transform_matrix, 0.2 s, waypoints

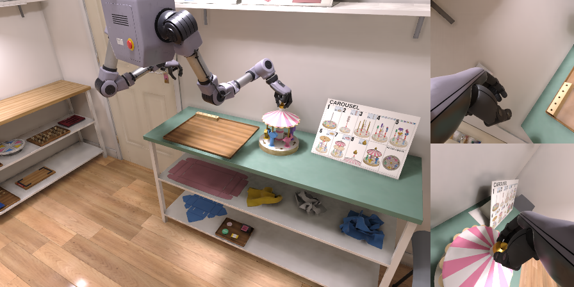R 545 -375 251, 0 -1 -100, 35 -94 1, 18, tips 14 28 124, 22 61 125, 5 61 125, -12 43 56, -28 40 51. L 382 303 305, 36 12 -92, -93 13 -35, 25, tips 15 -27 124, 22 -67 125, 5 -67 125, -11 -40 66, -27 -37 59. Base. Camera -674 -1148 885, 58 62 -52, 71 -70 -4
right matrix: 0.935 0.354 -0.004 0.545 0.354 -0.935 -0.007 -0.375 -0.006 0.005 -1.000 0.251; gripper: 0.018; thumb: 0.014 0.028 0.124; index: 0.022 0.061 0.125; middle: 0.005 0.061 0.125; ring: -0.012 0.043 0.056; little: -0.028 0.040 0.051
left matrix: -0.078 -0.929 0.361 0.382 -0.984 0.129 0.120 0.303 -0.158 -0.346 -0.925 0.305; gripper: 0.025; thumb: 0.015 -0.027 0.124; index: 0.022 -0.067 0.125; middle: 0.005 -0.067 0.125; ring: -0.011 -0.040 0.066; little: -0.027 -0.037 0.059
base: 0.000 0.000 0.000

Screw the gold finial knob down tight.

right matrix: 0.975 0.221 -0.003 0.545 0.221 -0.975 -0.009 -0.374 -0.005 0.008 -1.000 0.247; gripper: 0.004; thumb: 0.020 0.060 0.111; index: 0.021 0.044 0.119; middle: 0.005 0.046 0.118; ring: -0.012 0.042 0.056; little: -0.027 0.039 0.052
left matrix: -0.090 -0.929 0.359 0.382 -0.982 0.143 0.124 0.304 -0.166 -0.341 -0.925 0.304; thumb: 0.015 -0.026 0.124
